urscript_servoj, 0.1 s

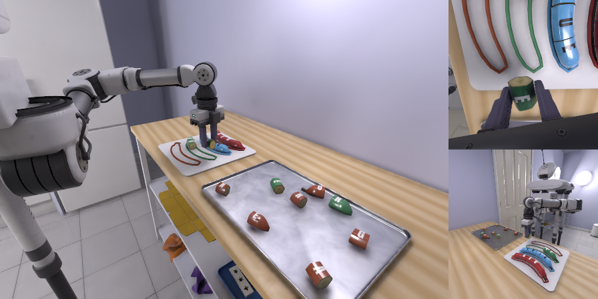R joints -78 102 80 116 75 93 38, 645 137 86, 0 0 -100, 98 22 0, 33. Torso joints 567. Base. Camera 326 -458 379, 49 76 -43, 84 -55 -2
servoj([-1.3688, 1.7804, 1.3974, 2.0234, 1.3059, 1.6299, 0.6684])
rq_move(178)
set_torso([0.567])
set_base([0.000, 0.000, 0.0000])

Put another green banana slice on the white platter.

servoj([-1.4437, 1.7528, 1.3982, 1.9716, 1.3343, 1.6542, 0.8829])
rq_move(180)
set_base([0.000, 0.000, -0.0002])
